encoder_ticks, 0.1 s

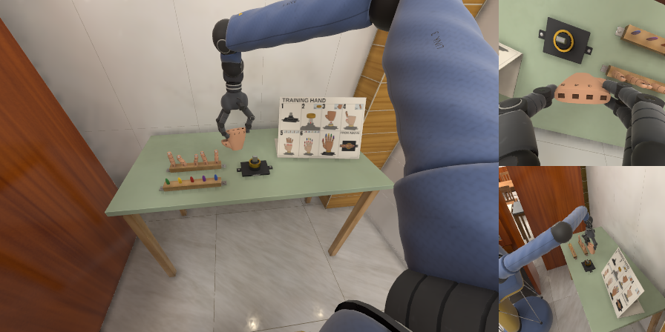R joints 124 29 -122 92 -74 27 56, 840 -203 171, 2 0 -100, -4 100 0, 79, tips 0 -54 176, 15 46 178, -15 50 178. Torso joints 495. Base. Head -18 39. Camera 138 -32 561, 73 -24 -64, -32 -95 0
3456,2378,655,3095,1207,2358,2688,79,0,-54,176,15,46,178,-15,50,178,495,0,0,2048,1838,2495

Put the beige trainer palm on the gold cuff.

3499,2419,629,3165,1211,2372,2782,64,0,-19,169,15,21,173,-15,19,172,496,0,0,2048,1839,2494
